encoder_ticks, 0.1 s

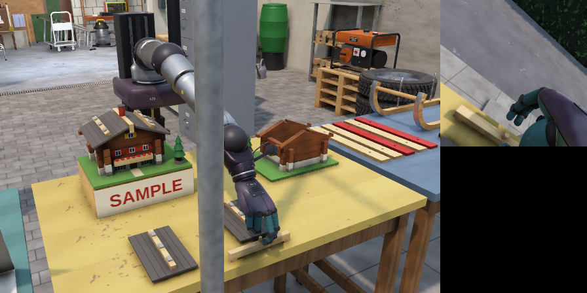R joints 10 84 25 34 -33 29 8, 837 -13 51, 0 0 -100, 100 1 0, 33, tips 15 23 124, 24 71 125, 6 71 125, -10 40 66, -22 40 59. Torso joints 793. Base. Camera 1502 -488 616, -81 44 -38, 48 88 0
2159,3005,2334,2430,1672,2374,2142,33,15,23,124,24,71,125,6,71,125,-10,40,66,-22,40,59,793,0,0,2048

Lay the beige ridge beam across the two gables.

2158,3009,2333,2426,1672,2372,2142,33,15,22,124,24,71,125,6,71,125,-10,40,66,-22,40,59,793,0,0,2048
